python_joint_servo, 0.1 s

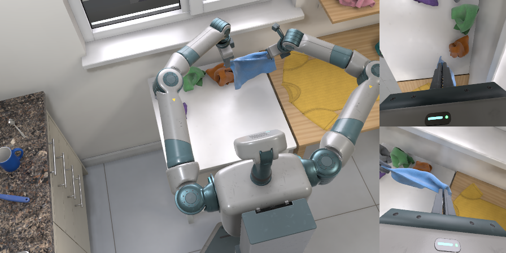R joints 98 51 -86 104 -102 74 40, 718 -273 1027, 49 13 -86, 25 -97 -1, 4. L joints 109 2 -106 60 115 -78 -31, 724 -71 1028, 8 -13 -99, 99 8 7, 3. Torso joints 641. Base. Camera -485 254 2536, 52 -5 -85, -22 -97 -8
right.servo_j([1.710, 0.893, -1.504, 1.812, -1.779, 1.299, 0.700])
right.gripper.move(0.004)
left.servo_j([1.909, 0.036, -1.848, 1.049, 2.004, -1.363, -0.538])
left.gripper.move(0.003)
torso.move(0.641)
base.move(0.000, 0.000, 0.000)

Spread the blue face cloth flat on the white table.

right.servo_j([1.660, 0.950, -1.531, 1.949, -1.881, 1.256, 0.812])
left.servo_j([1.920, 0.106, -1.892, 1.314, 1.900, -1.210, -0.358])
left.gripper.move(0.004)
torso.move(0.644)
